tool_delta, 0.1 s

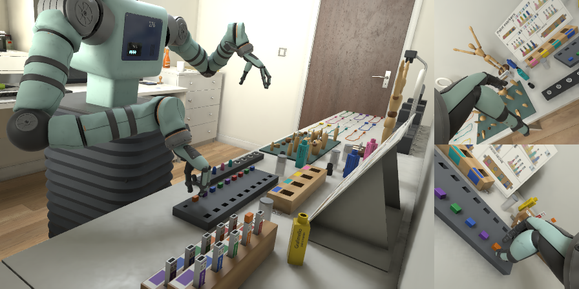R -18 344 725, 0 100 0, 83 0 -56, 9, tips 13 24 105, 13 55 105, 5 36 62. L 151 130 1239, 0 100 0, -91 0 40, 81, tips 13 10 103, 18 -89 104, 3 -90 105. Base. Camera 396, 3 29 96, 100 -10 0

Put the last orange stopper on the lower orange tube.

R498500508500500500495t500505500i500497500m500499500 L500500500t500500500m500500500 B500500500
